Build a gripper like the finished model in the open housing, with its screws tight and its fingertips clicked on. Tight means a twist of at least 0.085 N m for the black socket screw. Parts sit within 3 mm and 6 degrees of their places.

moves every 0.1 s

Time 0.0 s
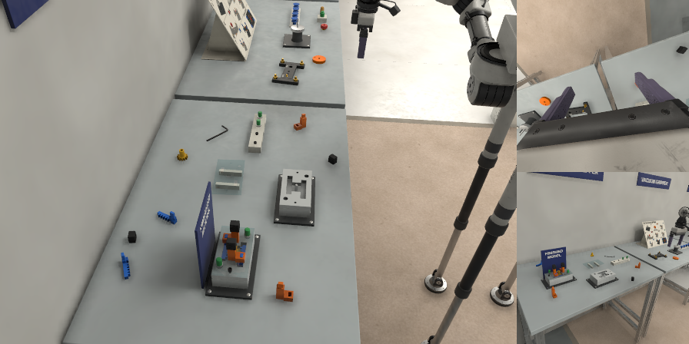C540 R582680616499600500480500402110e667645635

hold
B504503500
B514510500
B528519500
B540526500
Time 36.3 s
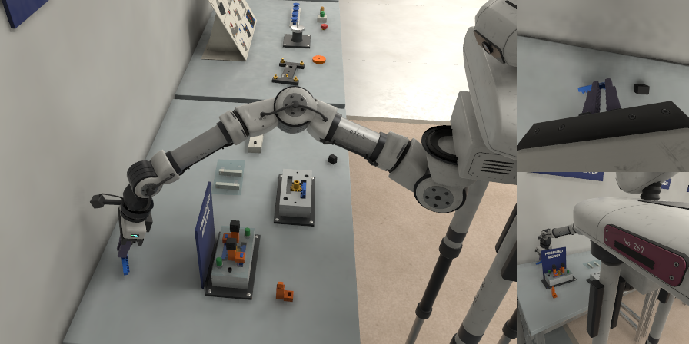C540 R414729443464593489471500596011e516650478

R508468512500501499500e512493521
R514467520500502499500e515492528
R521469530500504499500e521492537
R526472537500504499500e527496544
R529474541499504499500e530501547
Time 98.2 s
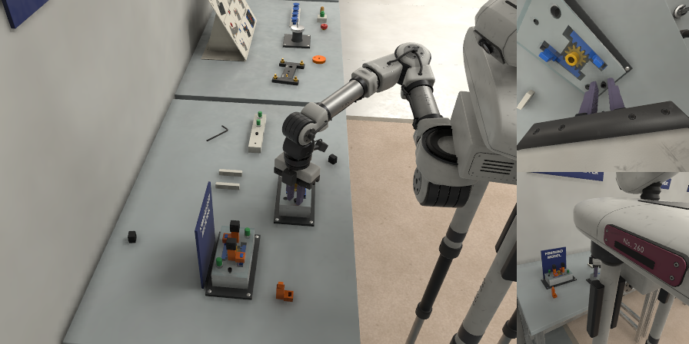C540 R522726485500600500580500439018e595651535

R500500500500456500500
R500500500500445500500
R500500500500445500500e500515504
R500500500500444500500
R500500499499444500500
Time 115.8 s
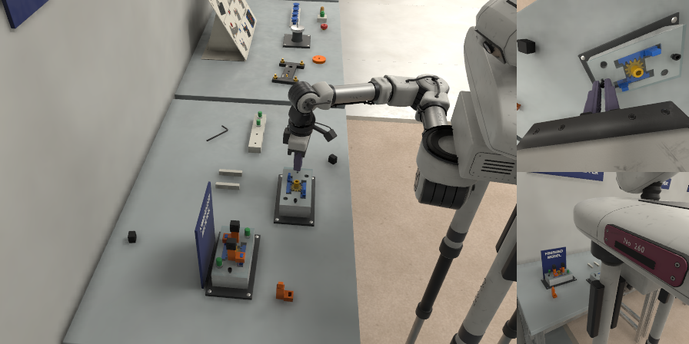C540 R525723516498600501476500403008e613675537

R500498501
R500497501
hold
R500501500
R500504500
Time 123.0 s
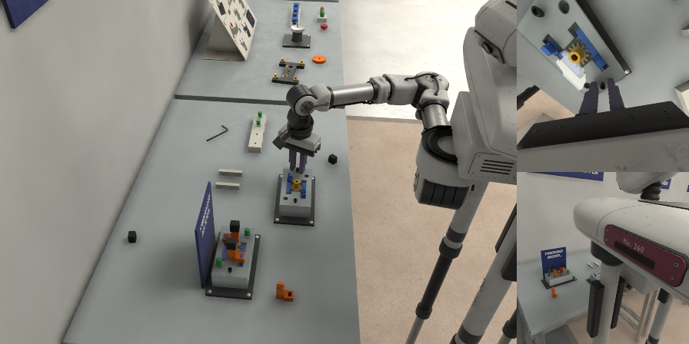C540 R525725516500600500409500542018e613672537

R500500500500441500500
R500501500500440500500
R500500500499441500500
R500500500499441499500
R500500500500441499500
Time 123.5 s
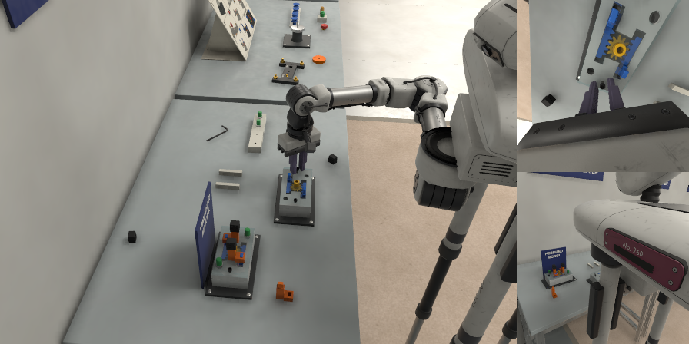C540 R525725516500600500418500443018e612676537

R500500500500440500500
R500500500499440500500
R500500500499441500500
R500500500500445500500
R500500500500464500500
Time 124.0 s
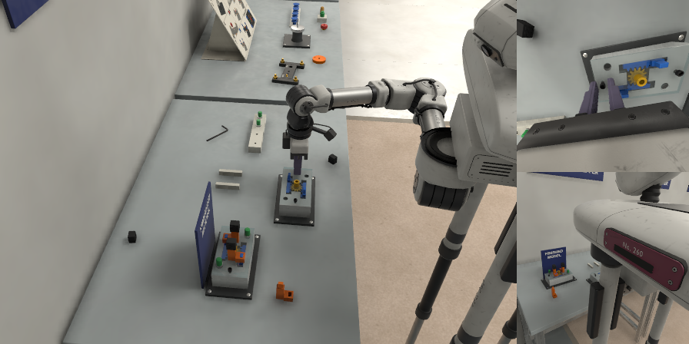C540 R525726516500600500495500400018e612677537

R500500500500485500500
hold
R500500500500500500482
hold
hold
hold
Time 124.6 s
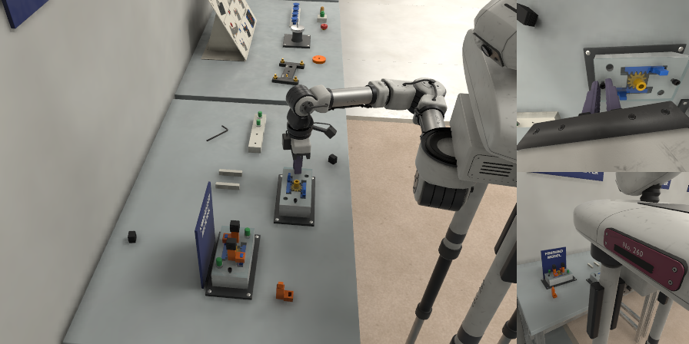C540 R525725516500600500509500400009e612677537

hold
hold
R500500500500504500500
R500500500500523500500
R500501500500544500500
R500501500501557500500
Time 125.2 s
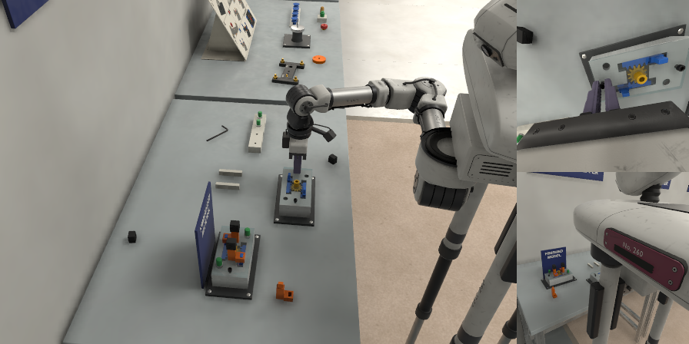C540 R525725516500600500479500402009e612677537

R500500500501559500500e499499501
R500500500501559500500
R500500500500559500500
R500500499500560500500
R500500499501560500500
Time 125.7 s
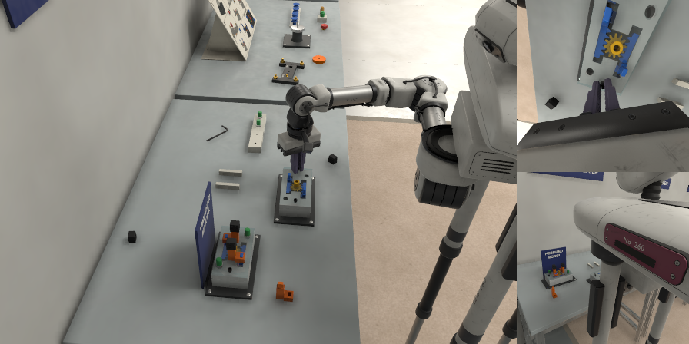C540 R525726516500600500405500469009e612675537

R500500499501560500500
R500500499501559500500
R499500499500559500500
R499500499501560500500e499497500
R499500500501560501500
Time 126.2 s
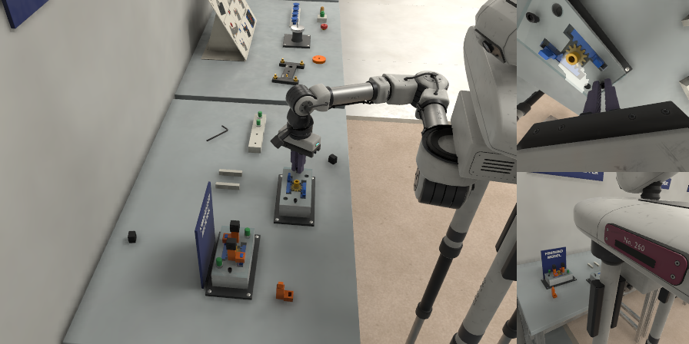C540 R525726516501600500418501558009e612672537

R499500500501559501500
R499500500501559501500
R499500500501560500500
R499500500501560500500
R499500500501560500500e501496500
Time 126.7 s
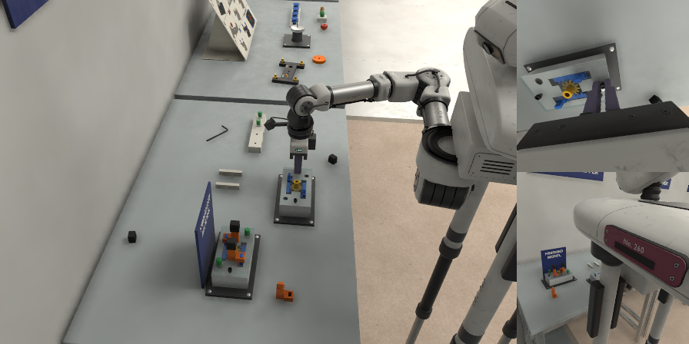C540 R525726516501600500519500598009e613669537

R499500500501559501500
R499500501501559501500
R499500501501560500500
R499500501501560500500
R499500501501560500500
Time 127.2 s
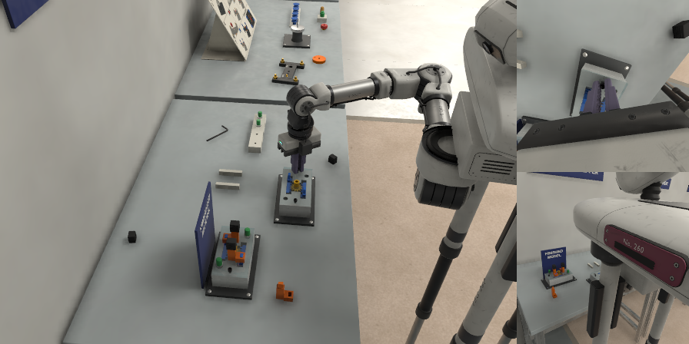C540 R525726516500600499594500533009e613666536

R499500501501559500500e499492499
R499500501501559500500
R499500501501560500500
R500500502501560500500
R500500502501556500514e499490498
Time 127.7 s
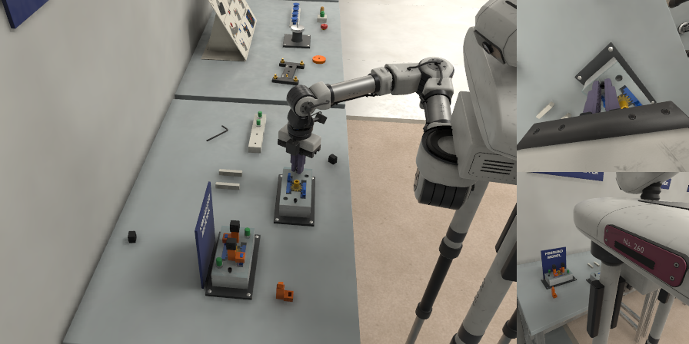C540 R525726516500600500576500435009e613661536

R500500501501537500509
hold
hold
hold
hold
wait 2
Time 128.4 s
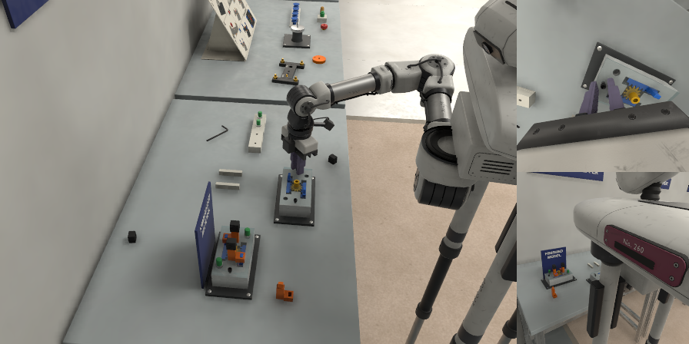C540 R525726516500600500552500414018e613659535

R500500500500477500500
R500500500499454500500
R500500500499442499500e500514503
R500500500500441500500
R500500500500440500500
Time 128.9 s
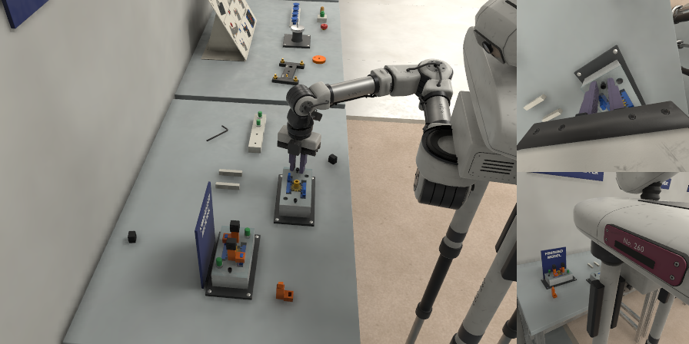C540 R525726516500600500595500469018e613664536

R500500500500440500500
R500500500499440500500
R500500500499441500500
R500500500500441500500
R499500500500440500500e497509501
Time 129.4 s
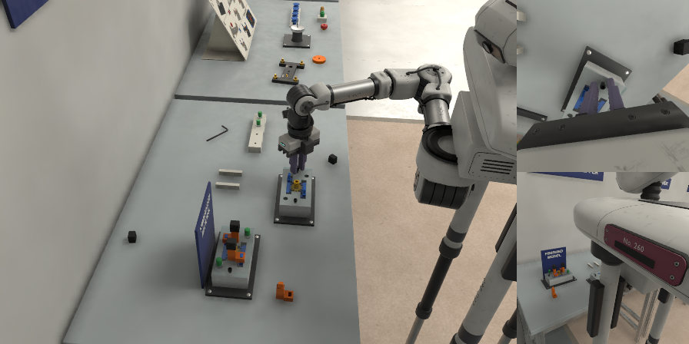C540 R525726516500600500575500566018e613667537

R500500500500440500500
R500501500499441500500
R500500500499441500500
R500500500500440500500
R500500500500440500500
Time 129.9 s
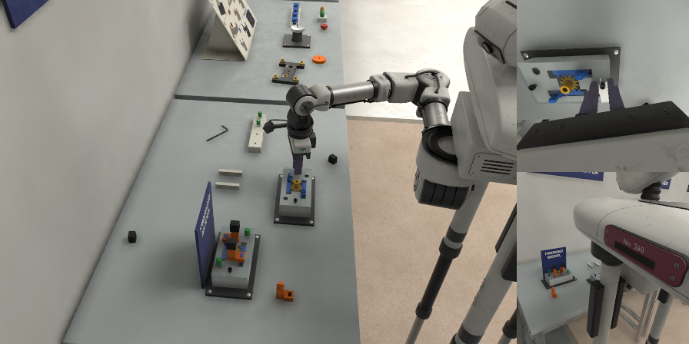C540 R525726516500600499491501600018e613671537

R500500500500441500500e500509501
R500500500499441500500
R500500500499440500500
R500501500500440499500
R500500499500441500500e499505500
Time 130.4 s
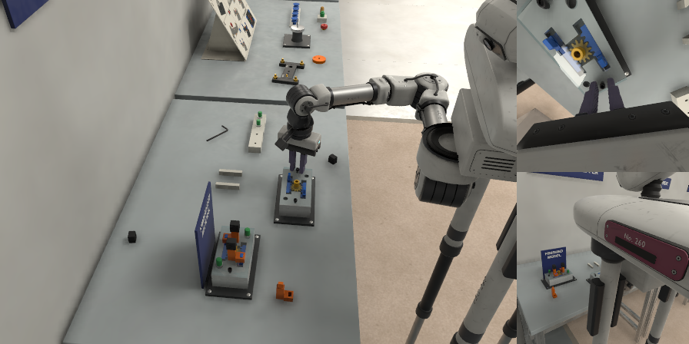C540 R525726516500600500405500533018e612673537

R500500499499441500500
R500500500499441500500
R500500500500440500500
R500500500500440500500
R500500500499440499500
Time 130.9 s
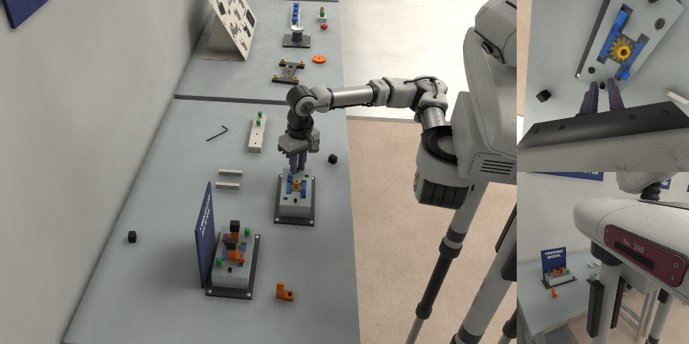C540 R525726516500600500418500443018e613676537

R500500500499441499500e498505501
R500500500500441500500
R500500500500444500500
R500500500500463500500
hold
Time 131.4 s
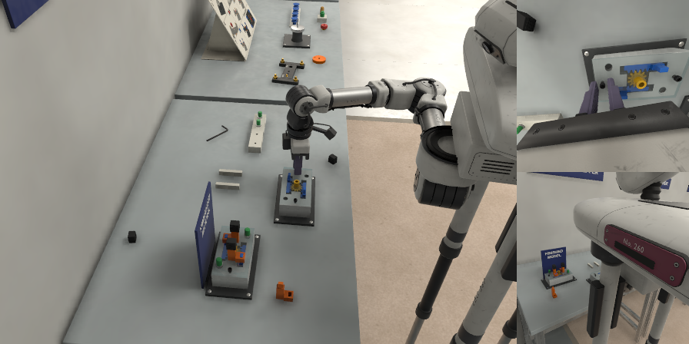C540 R525726516500600500503500400018e612677537

hold
R500500500500500500482
hold
hold
hold
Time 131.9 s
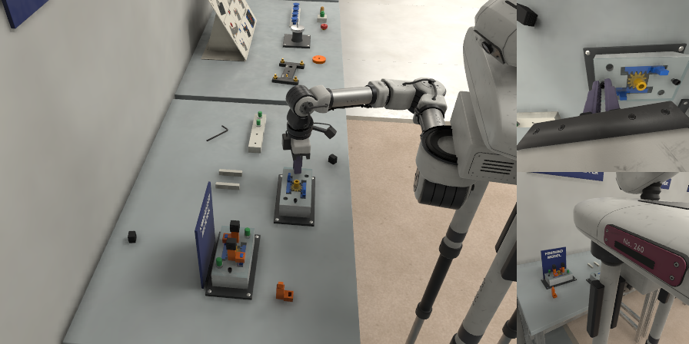C540 R525726516500600500508500400008e612677537

R500500500500504500500
R500500500500523500500
R500500500500545500500e500500500
R500500500500557500500
R500500500501559500500
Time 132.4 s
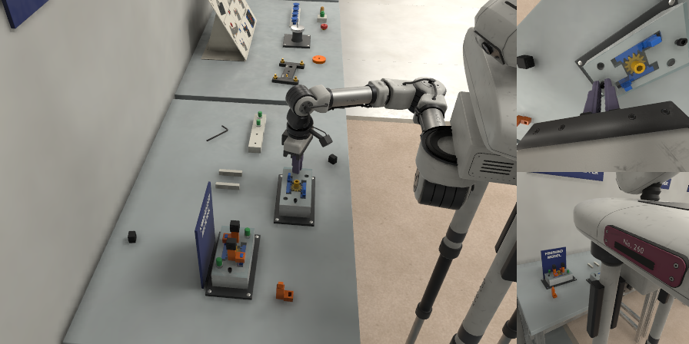C540 R525726516500600500449500414008e612677537

R500500500501559500500
R500500499501559500500
R500500499500560500500e500499500
R500500499500560500500
R500500499500560500500
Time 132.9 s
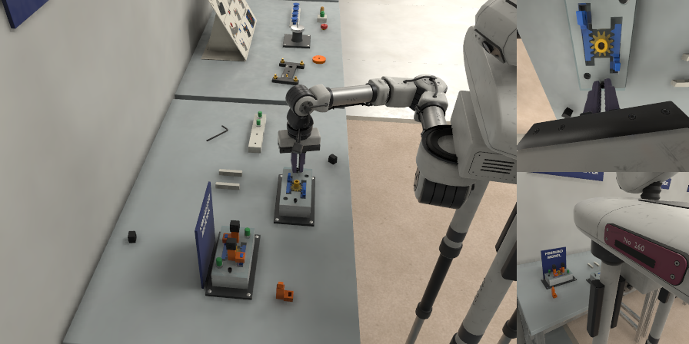C540 R525726516500600500400500500008e612675537

R500500499501559500500
R499500499501559500500
R499500499501560500500
R499500500501560501500e502498500
R499500500501560501500
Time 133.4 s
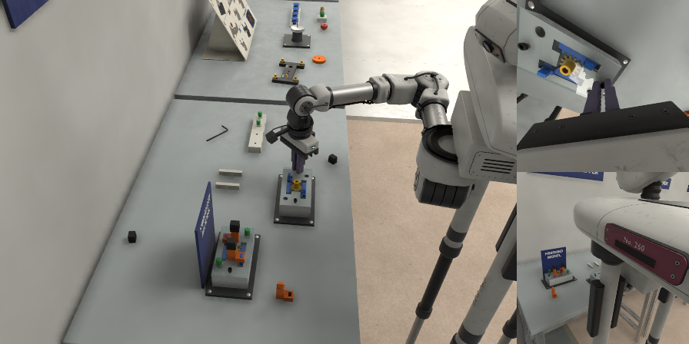C540 R525726516500600500449500586008e612672537

R499500500501559501500
R499500500501559500500
R499500500501560500500
R499500500501560501500
R499500500501560501500
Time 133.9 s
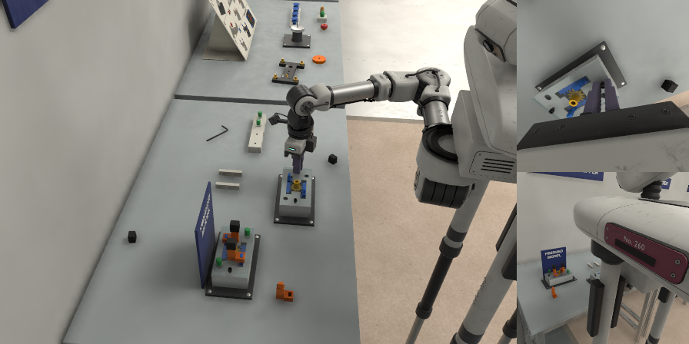C540 R525726516500600500549500587008e613669537

R499500501501559500500
R499500501501559500500
R499500501501560500500
R499500501501560500500e500494499
R499500501501560500500
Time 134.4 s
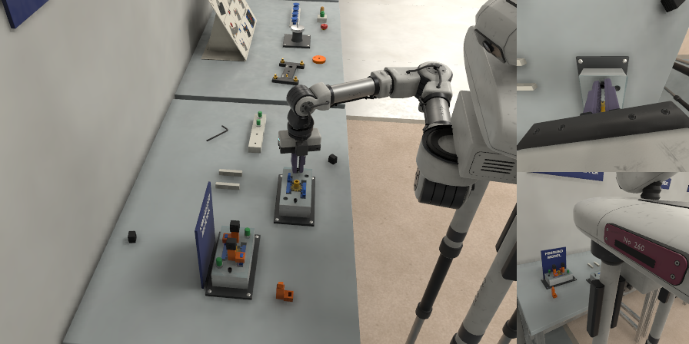C540 R525726516500600499599500512008e613665536

R499500501501560500500
R499500501501560500500
R500500501501559500500
R500500501501556500515e500493499
R500500501501537500510
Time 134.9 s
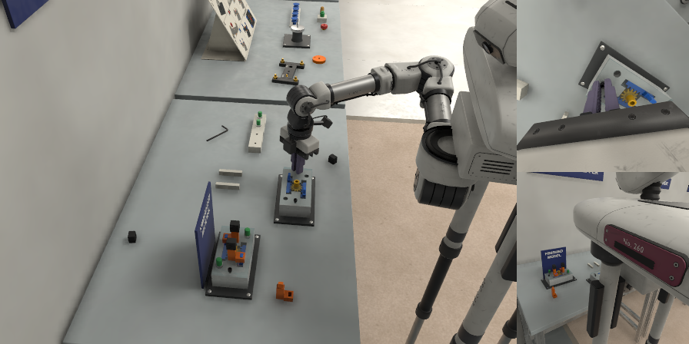C540 R525726516500600500562500422008e613660536

hold
R500500501
R500500501500500500500
hold
hold
hold
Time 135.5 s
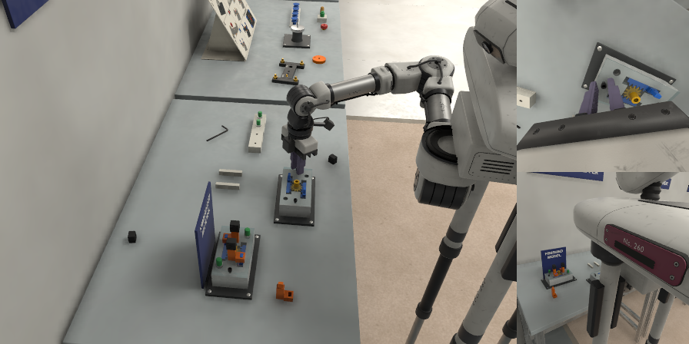C540 R525726516500600500551500414018e613660536

R500500500500477500500
R500500499500454500500
R500500499500441500500
R500500500500440499500
R500500500500440499500e499511502
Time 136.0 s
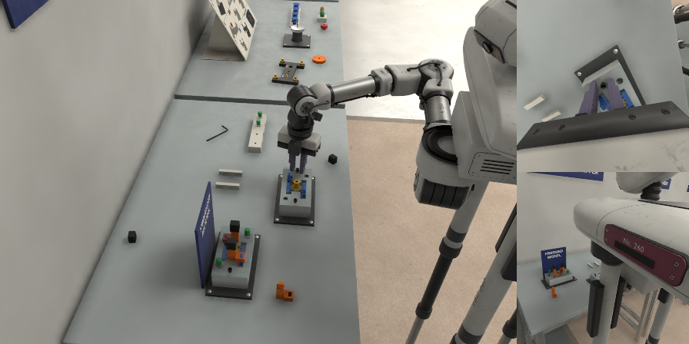C540 R525726516500600500595500469018e613663536

R500500500499440500500
R500500500499441500500
R500500500499441500500
R500500500500440500500
R500500500500440500500
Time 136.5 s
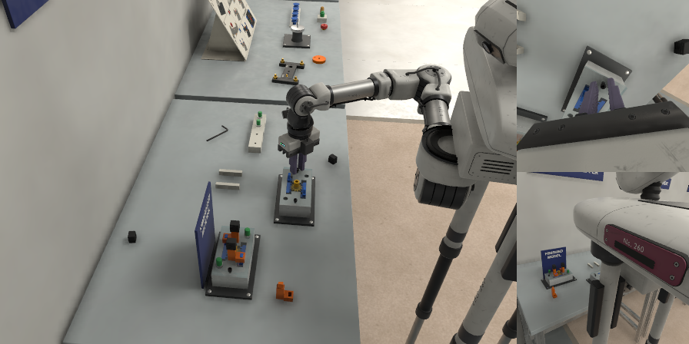C540 R525726516500600500575500566018e613667537

R500500500500440500500e500509501
R500500500499441500500
R500500500499441500500
R500500500500441500500
R500500500500440500500
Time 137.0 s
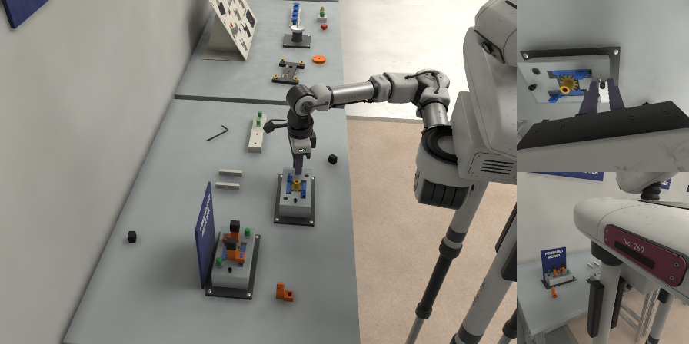C540 R525726516500600500481500598018e613671537

R500500500499440500500
R500500500499440500500e498508500
R500500500500441500500
R500500500500441500500
R500500500499440500500
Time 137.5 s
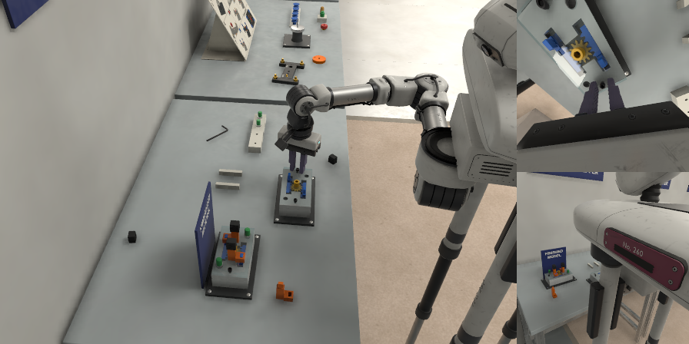C540 R525726516500600500410500543018e613674537

R500501500499440499500
R500500500500440500500
R500500500500441500500
R500500500499441500500
R500500500499440499500
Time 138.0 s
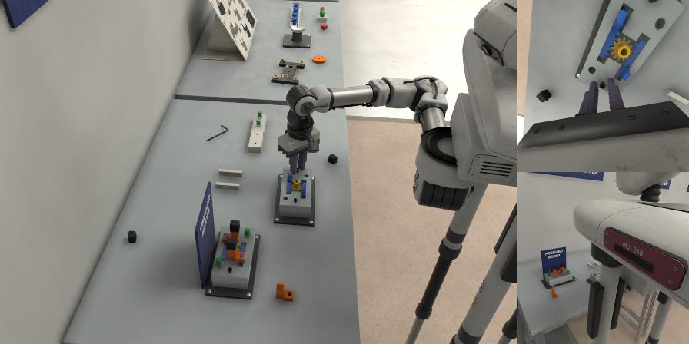C540 R525726516500600500424500435018e612676537

R500500500500440500500
R500500500500440500500
R500500500499444500500
R500500500499464500500
R500500500500485500500
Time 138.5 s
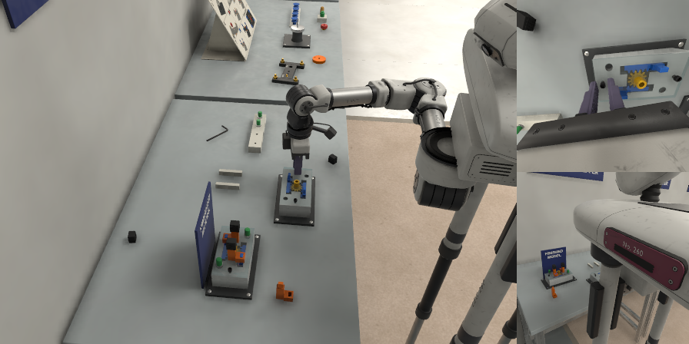C540 R525726516500600500506500400018e612677537

hold
R500500500500500500482
hold
hold
hold
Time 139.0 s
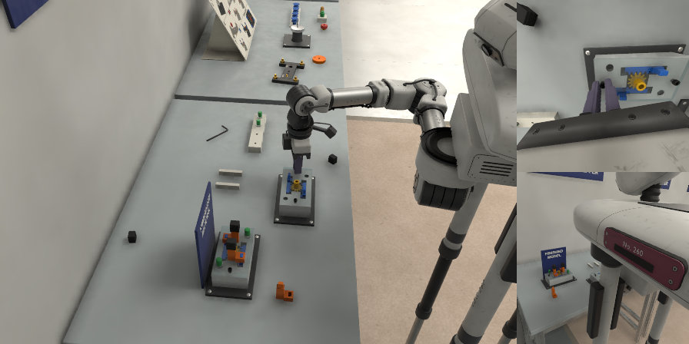C540 R525726516500600500509500400009e612677537

R500500500500504500500
R500500500501523500500e499501501
R500500500501545500500
R500500500501557500500
R500500500500559500500
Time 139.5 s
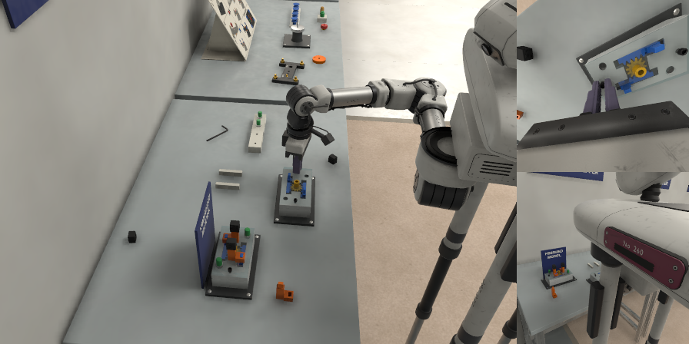C540 R525726516500600500459500409009e612677537

R500500500500559500500
R500500500501560500500e499497500
R500500500501560500500
R500500500501559500500
R500500500500559500500
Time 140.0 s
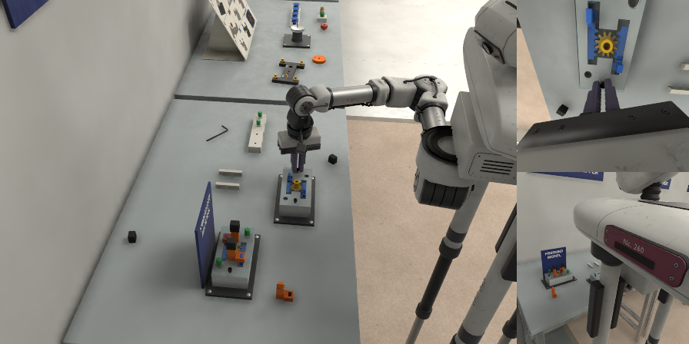C540 R525726516500600500401500489009e612675537

R499500500500560500500
R499500500501560500500e499496500
R499500500501560500500
R499500500501559500500
R499500500501559501500
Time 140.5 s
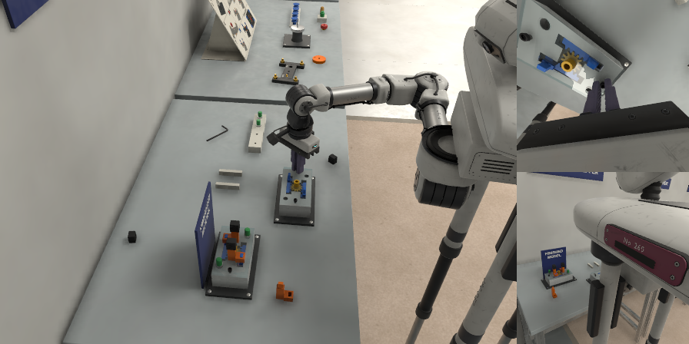C540 R525726516501600499440501580009e612672537

R499500500501560501500
R499500500501560500500e501497500
R499500500501560500500
R499500500501559500500
R499500500501559500500
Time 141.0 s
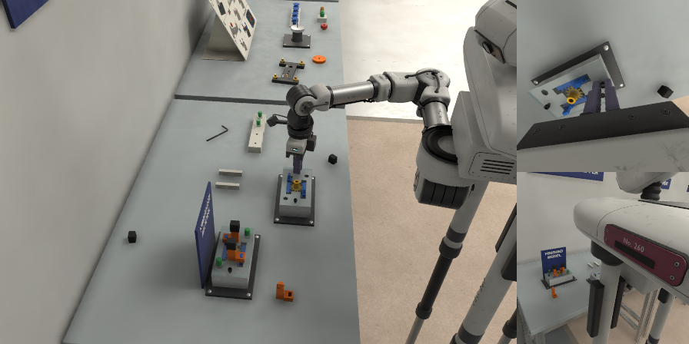C540 R525726516500600499539501592009e613670537

R499500501501560500500
R499500501501560500500
R499500501501560500500e499493499
R499500501502559500500
R499500501502560500500
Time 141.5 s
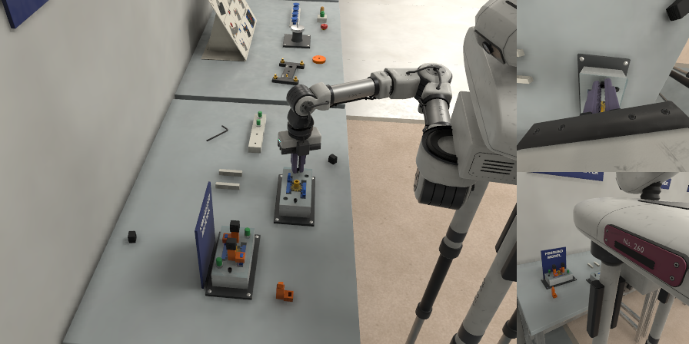C540 R525726516500600499597500523009e613666536

R499500501501560500500
R499500501501560500500e499492499
R499500501501560500500
R500500501501556500515
R500500501501536500509
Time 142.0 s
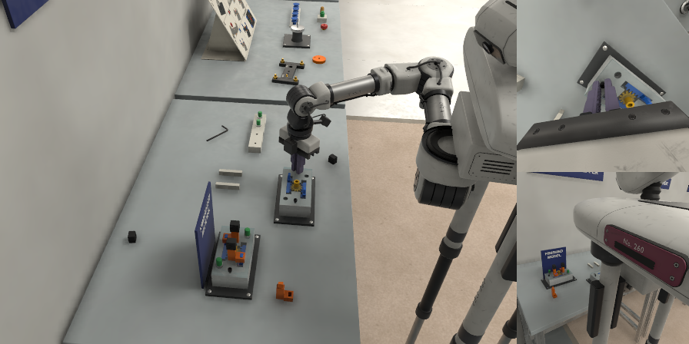C540 R525726516500600500569500428009e613661536

R500500501501515500500
hold
R500500501500500500500
hold
hold
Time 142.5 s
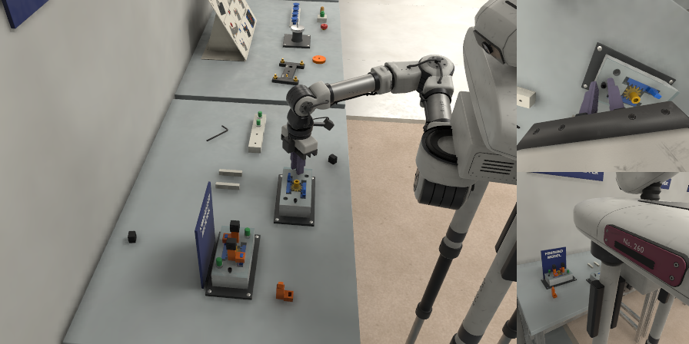C540 R525726516500600500551500414018e613660536

hold
R500500500500477500500
R500500500500454500500e500512502
R500500499499441500500
R500500500499440500500
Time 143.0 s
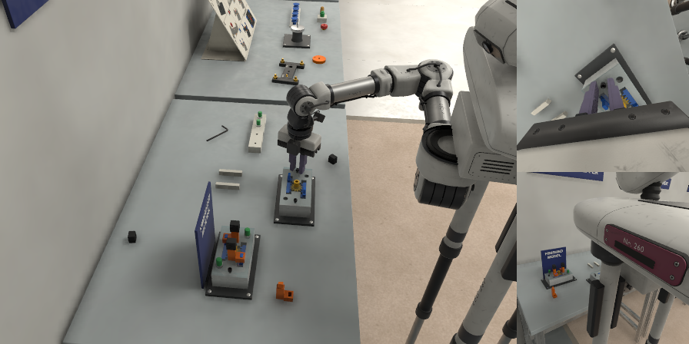C540 R525726516500600500591500459018e613663536

R500500500500440500500
R500500500500441500500
R500500499500441500500
R500500500499440500500
R500500500499440500500e499510501
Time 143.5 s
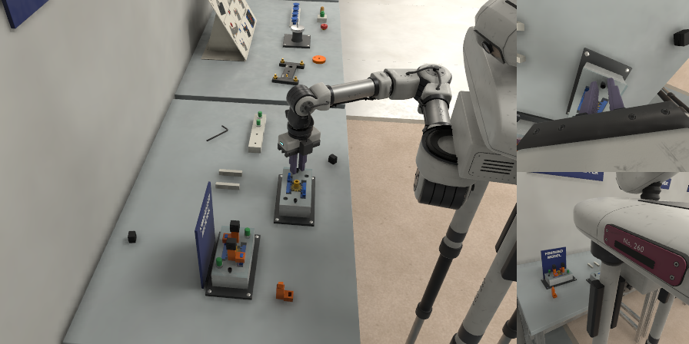C540 R525726516500600499581501558018e613667537

R500500500500440500500
R500501500500441500500
R500500500500441500500
R500500500499441500500
R500500500499440500500e500510501
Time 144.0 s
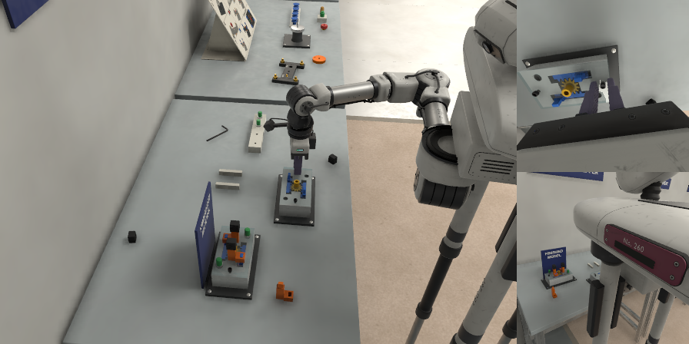C540 R525726516500600500502500600018e613670537

R500500500500440500500
R499500500500440500500
R500500500500441500500
R500500500499441500500
R501500500499440500500e500508500
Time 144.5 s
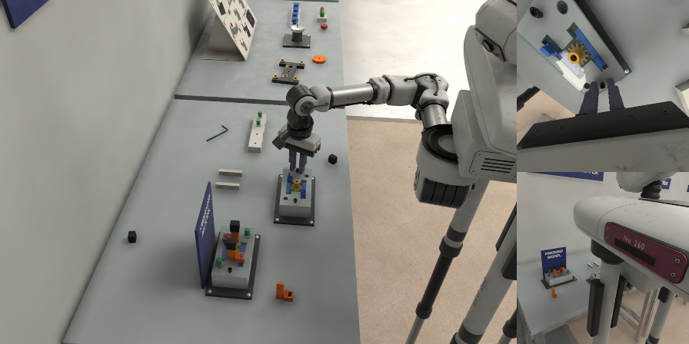C540 R525726516500600500410500543018e613673537

R500500500499440500500
R500500500500441500500
R500500500500441500500
R500500500500440500500
R500500500499440499500
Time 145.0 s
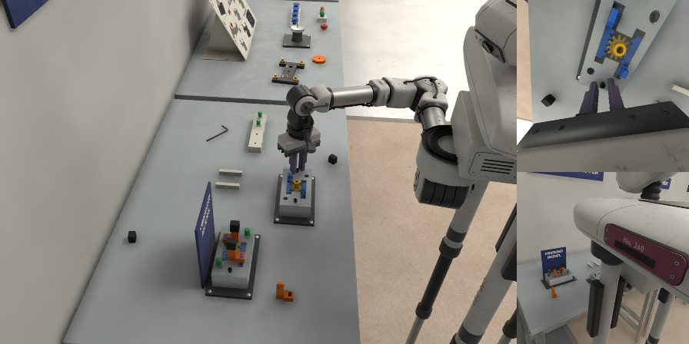C540 R525726516500600500418500443018e613676537

R500500500499440499500e498505501
R500500500499441500500
R500500500500441501500
R500500500500444500500
R500500500500463500500
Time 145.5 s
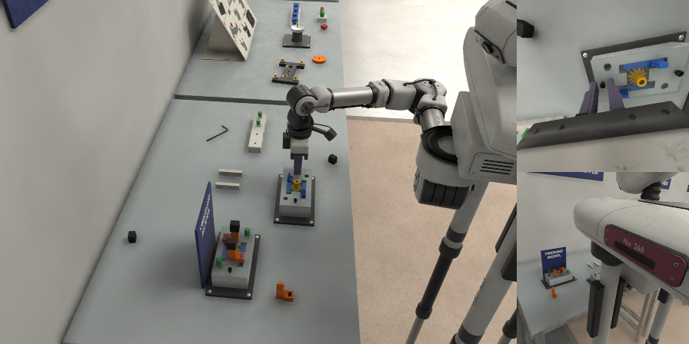C540 R525726516500600500503500400018e612678537

hold
R500500500500498500500
R500500500500500500482
hold
hold
hold
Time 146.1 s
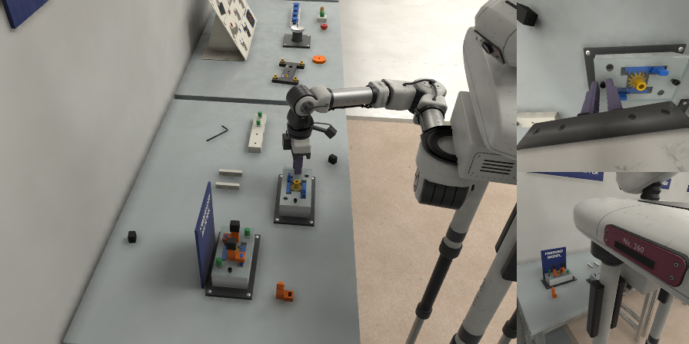C540 R525726516500600500509500400009e612678537

hold
hold
R500500500500504500500
R500500500500523500500
R500500500501544500500e500499500
